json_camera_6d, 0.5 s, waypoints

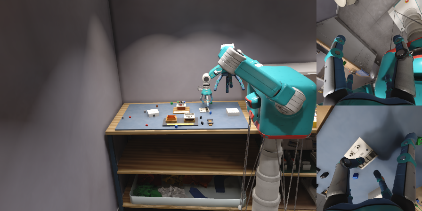R 409 -25 2113, 7 93 37, 100 -5 -8, 34, tips 0 -23 123, 91 0 113, 0 24 123, -89 0 115. L 380 -90 1339, 0 99 -13, 14 13 98, 126, tips 0 73 123, 73 0 123, 0 -73 123, -73 0 123. Base. Camera 864, -7 -93 -37
{"right": {"position": [0.409, -0.025, 2.113], "rotation": [0.053, -0.370, 0.927, 0.996, -0.048, -0.076], "gripper": 0.034, "thumb": [0.000, -0.023, 0.123], "index": [0.091, 0.000, 0.113], "middle": [0.000, 0.024, 0.123], "ring": [-0.089, 0.000, 0.115]}, "left": {"position": [0.380, -0.090, 1.339], "rotation": [-0.990, 0.017, 0.138, 0.139, 0.133, 0.981], "gripper": 0.126, "thumb": [0.000, 0.073, 0.123], "index": [0.073, 0.000, 0.123], "middle": [0.000, -0.073, 0.123], "ring": [-0.073, 0.000, 0.123]}, "base": [0.000, 0.000, 0.000]}

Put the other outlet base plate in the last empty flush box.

{"right": {"position": [0.410, 0.002, 2.122], "rotation": [0.049, -0.370, 0.928, 0.996, -0.051, -0.073], "gripper": 0.034, "thumb": [0.000, -0.023, 0.123], "index": [0.094, 0.000, 0.110], "middle": [0.000, 0.024, 0.123], "ring": [-0.093, 0.000, 0.111]}, "left": {"position": [0.380, -0.090, 1.339], "rotation": [-0.990, 0.019, 0.139, 0.140, 0.135, 0.981], "gripper": 0.126, "thumb": [0.000, 0.073, 0.123], "index": [0.073, 0.000, 0.123], "middle": [0.000, -0.073, 0.123], "ring": [-0.073, 0.000, 0.123]}, "base": [0.000, 0.000, 0.000]}
